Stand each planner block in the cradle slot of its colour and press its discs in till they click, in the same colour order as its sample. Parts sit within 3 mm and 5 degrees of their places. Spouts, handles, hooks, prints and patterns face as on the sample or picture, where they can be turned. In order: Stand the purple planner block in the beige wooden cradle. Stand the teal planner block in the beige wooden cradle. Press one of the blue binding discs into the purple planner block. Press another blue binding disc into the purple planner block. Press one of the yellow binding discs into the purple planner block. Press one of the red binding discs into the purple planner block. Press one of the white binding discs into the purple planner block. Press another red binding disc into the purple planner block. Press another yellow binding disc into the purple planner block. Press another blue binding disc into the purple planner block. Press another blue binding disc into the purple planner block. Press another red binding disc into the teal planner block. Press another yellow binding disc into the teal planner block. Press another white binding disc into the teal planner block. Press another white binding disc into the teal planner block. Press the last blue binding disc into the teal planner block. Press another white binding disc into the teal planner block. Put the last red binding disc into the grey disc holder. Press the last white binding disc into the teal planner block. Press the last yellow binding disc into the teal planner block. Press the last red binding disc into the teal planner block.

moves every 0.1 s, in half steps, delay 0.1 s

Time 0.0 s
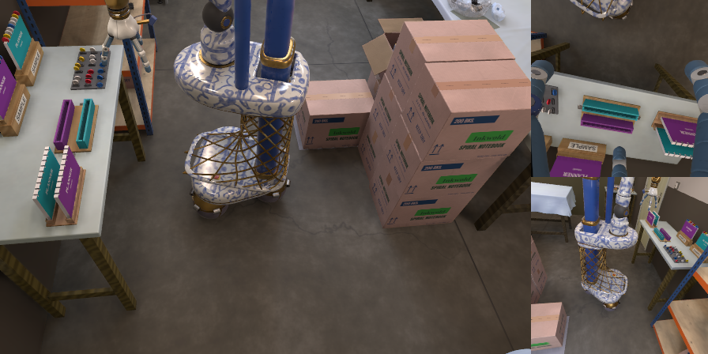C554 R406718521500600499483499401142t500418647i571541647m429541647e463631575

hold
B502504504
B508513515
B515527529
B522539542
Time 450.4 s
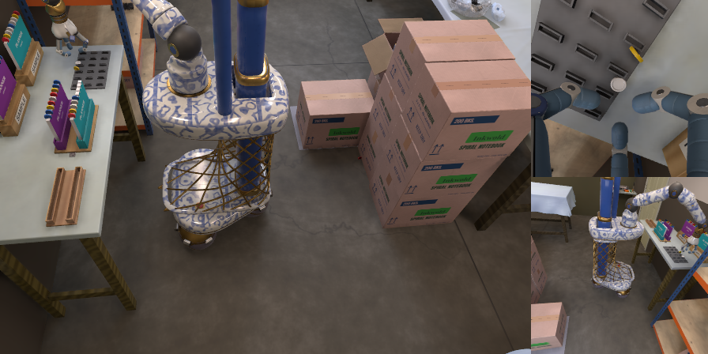C554 R319777601500600500401500487034t500471633i520512632m480512632e386673581

hold
hold
R500506500
R500514500
R498518499
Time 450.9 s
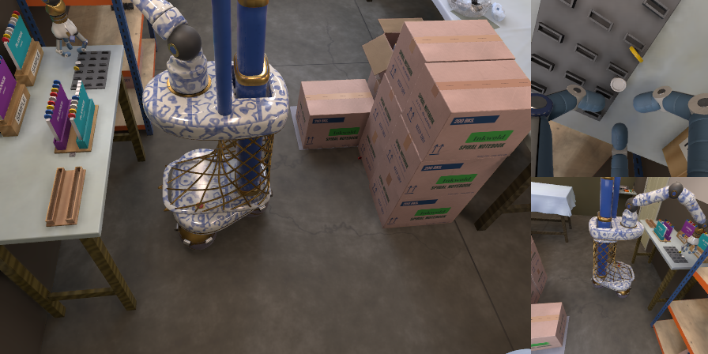C554 R319778601500600500401500487033t500475633i521512632m479513633e386673581

R498516499
R500510500
hold
hold
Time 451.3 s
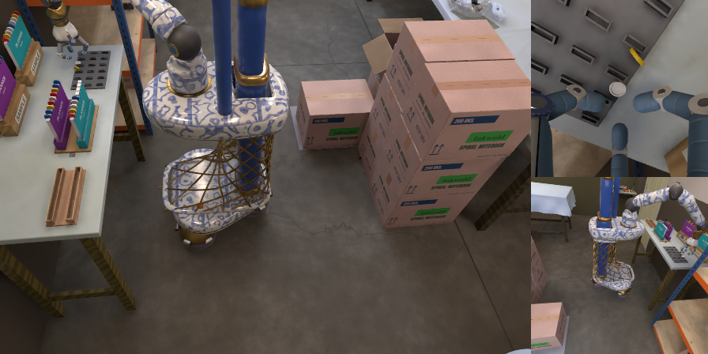C554 R319781601500600500401500487033t500475633i521512632m479513633e385675582

hold
R500514500
R500526500
R502530501
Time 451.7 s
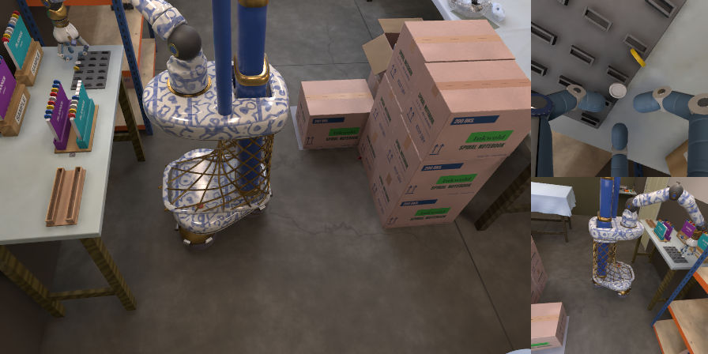C554 R319783601500600500401500487033t500475633i521512632m479513633e385675582

R502526501
R500524500
R500522500
R500522500
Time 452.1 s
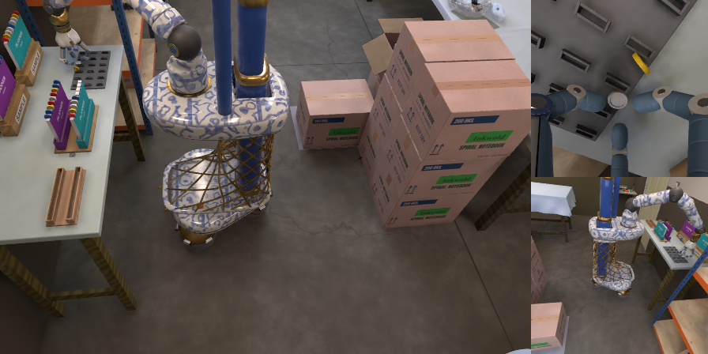C554 R319788601500600500401500487033t500475633i521512632m479513633e383679583

R500518500
R500512500
hold
hold
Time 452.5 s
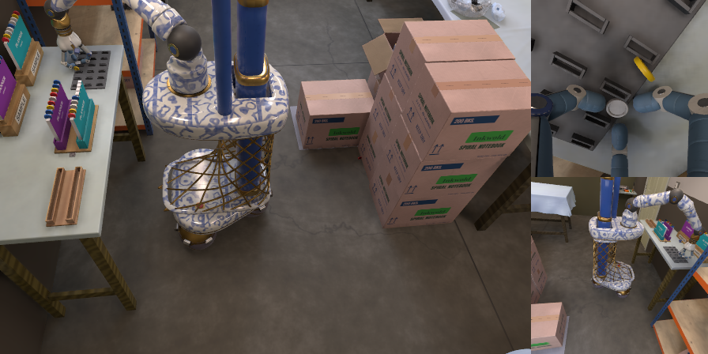C554 R319792601500600500401500487033t500475633i521512632m479513633e382681583

hold
Rt500504500i496498500m504497500
hold
Rt500504500i496497500m504497500
Rt500503500i496497500m499500500
R502500501t500503500i496497500
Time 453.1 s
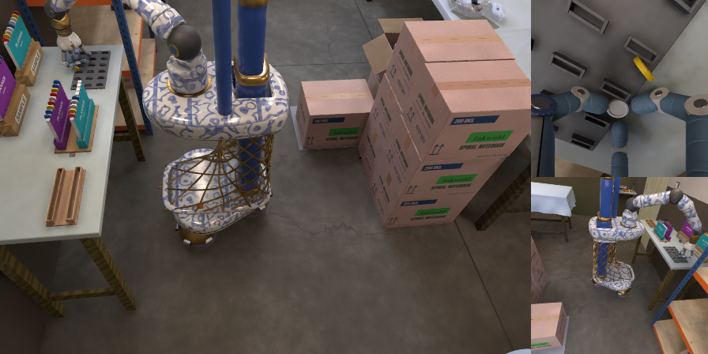C554 R319792601500600500401500487026t500479632i518511633m481511633e382681583

Rt500503500i496496499
Rt500503500i495496499
Rt500504500i495495499
Rt500499500i498497498m502499499
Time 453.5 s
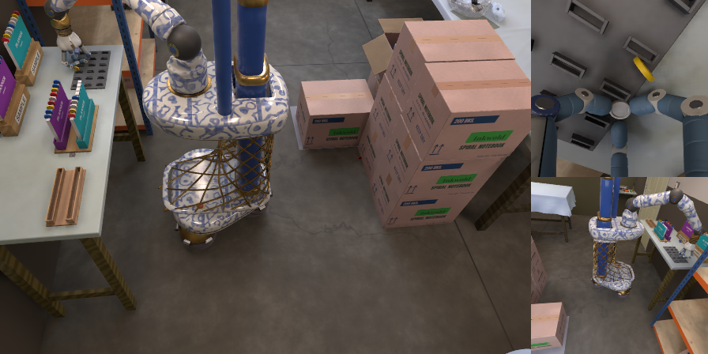C554 R319792601500600500401500487024t500483632i516511634m480512633e382681583

Rt500501499i496495496m505497498
Rt500501498i496494495m506497497
Rt500503499
Rt500503499i496494497
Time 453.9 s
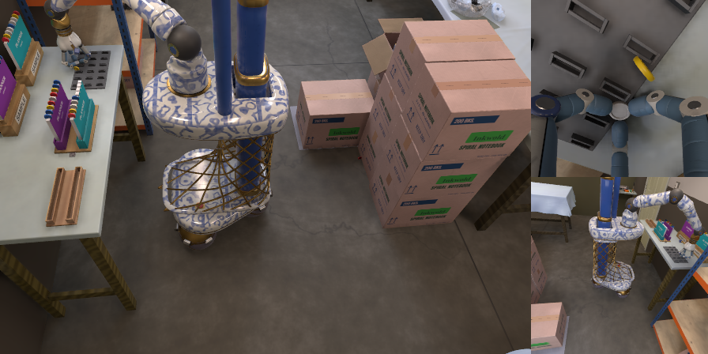C554 R319792601500600500401500487020t500483632i514511633m483511632e382681583

Rt500502499
hold
hold
R502492501
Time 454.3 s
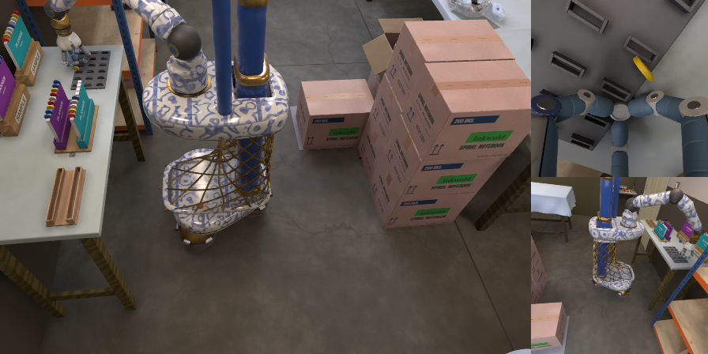C554 R319792601500600500401500487018t500485631i514511633m484510631e382681583

R502486501
R502480501i495495496m503498499
R500478500t500502499i495497497
R498468499
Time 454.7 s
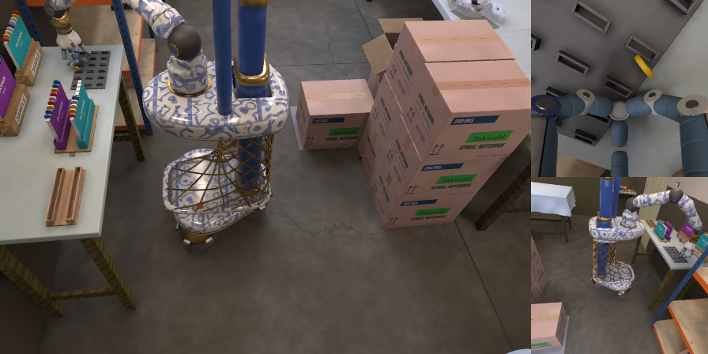C554 R319789601500600500401500487017t500484632i513508633m484509631e383680583

R500462500t500503499
R500458500
R500462500
R500476500
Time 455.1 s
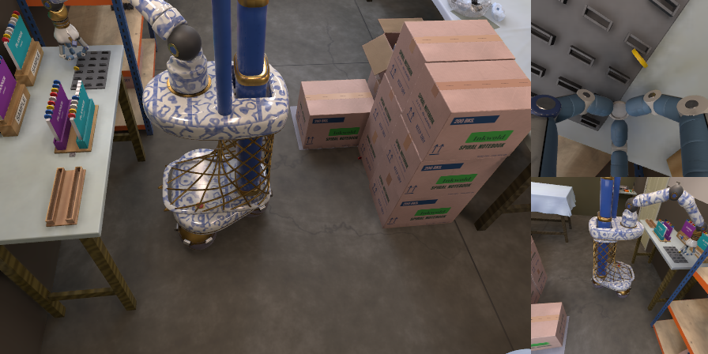C554 R319782601500600500401500487017t500484632i513508633m484509632e385675582

hold
Ri496498497
hold
R501500498
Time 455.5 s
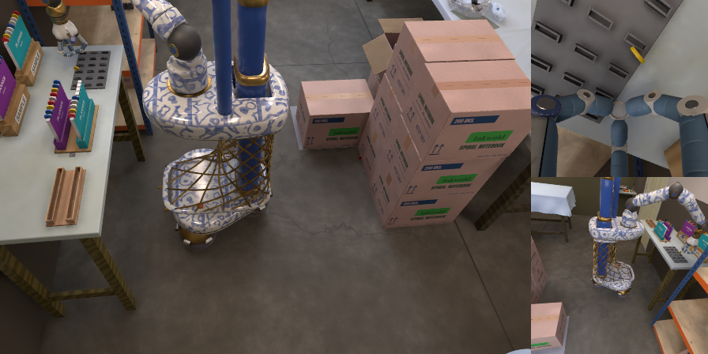C554 R319779601500600500401500487017t500484632i513508633m484509632e385674581

R503500495498496499500
R503500490497492501500
R507498483496488500500
R509498480496484500500
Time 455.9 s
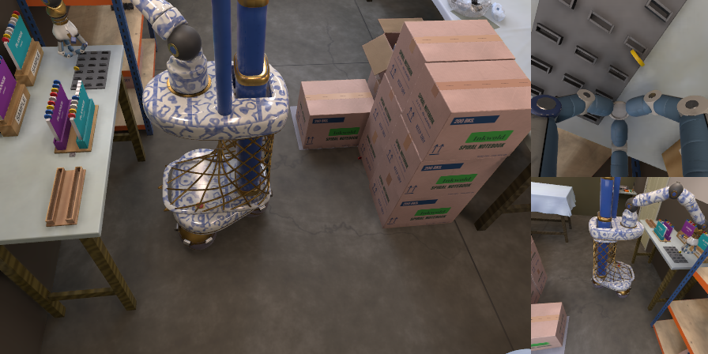C554 R319779600500600499401500485017t500484632i513509633m484509632e386673582

R513496477495480501500t500503498i496499498m503498498
R514498476495478501500
R513496473493476500500
R513498473493476500500
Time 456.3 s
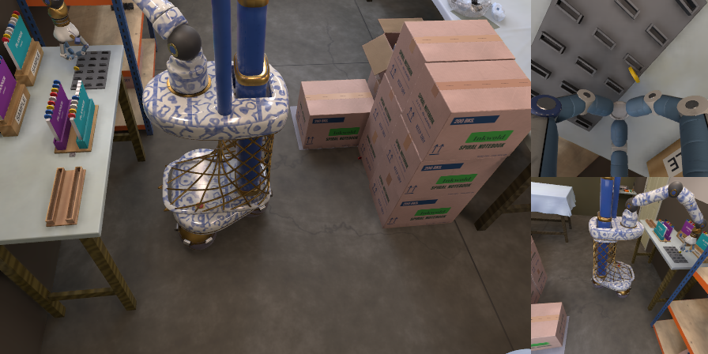C554 R322779595500600496404499471017t500484632i513509633m484509632e388671582

R514498471493476500500t500501499i498499499m502498498
R513496473493478500500
R511498472493478500500
R513498473493478500500
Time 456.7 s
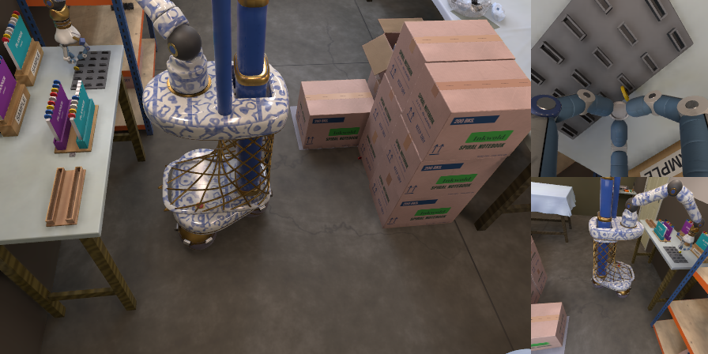C554 R324778589500600491411496456017t500484632i513509633m483509631e390669583

R514498471493476500500
R515498470491478499500
R513498469485486498500
R512500470480496498500e513512526
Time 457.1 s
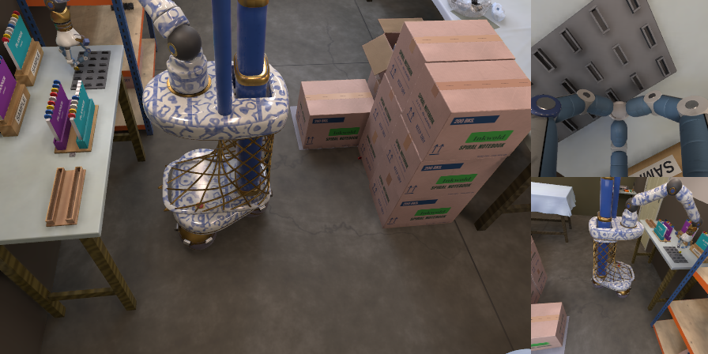C554 R327778583502599486419493442017t500484632i513509633m483509631e392668584

R512500468477500496500
R513500466474500497500
R511500465474500497500
R513502466474500497500
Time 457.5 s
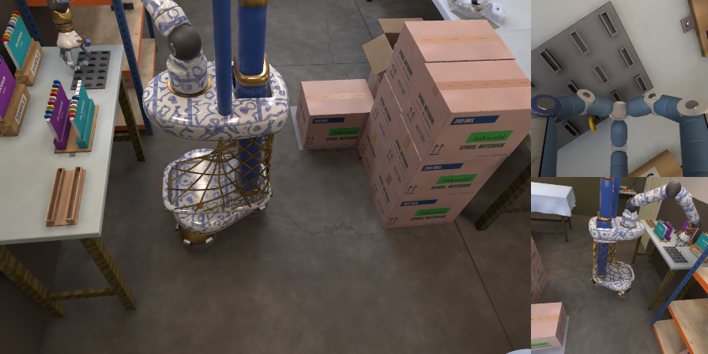C554 R330778576504596471420486442017t500484632i513509633m483509631e394671589

R513500466476500498500
R514500464476500498500
R514500464477500496500
R511500465475500495500
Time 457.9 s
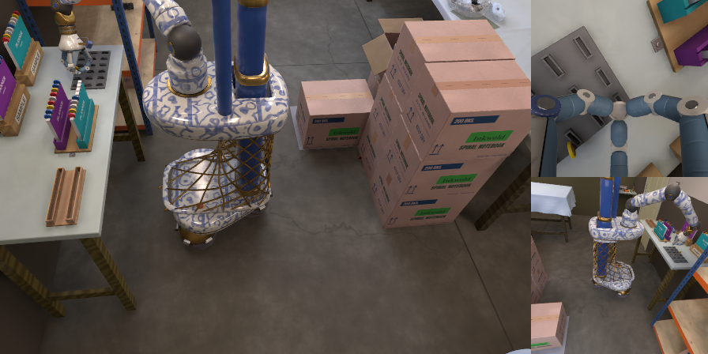C554 R332778568506589455420478445017t500484632i513509633m483509631e396675594

R511500469474500497500
R513496473474500497500
R513494477476500498500
R514492480476500498500
